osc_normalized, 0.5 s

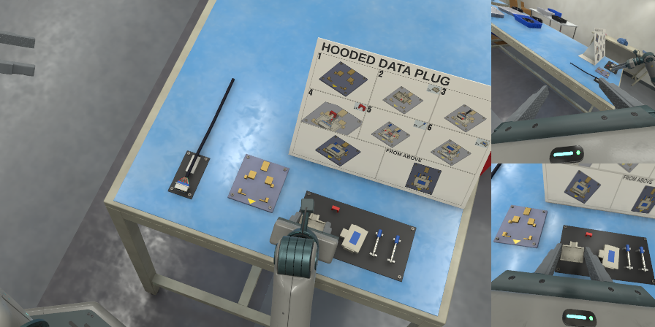R 660 -325 774, 59 19 -79, 31 -95 0, 58. L 532 377 937, 64 -67 -38, -53 -74 43, 128. Base. Camera 140 -539 2102, 36 28 -89, 62 -78 1

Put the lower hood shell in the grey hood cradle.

[-0.001, 0.054, 0.141, 0.000, 0.000, 0.000, 0.32, 0.000, 0.000, 0.000, 0.000, 0.000, 0.000, -1.00, 0.000, 0.000, 0.000]
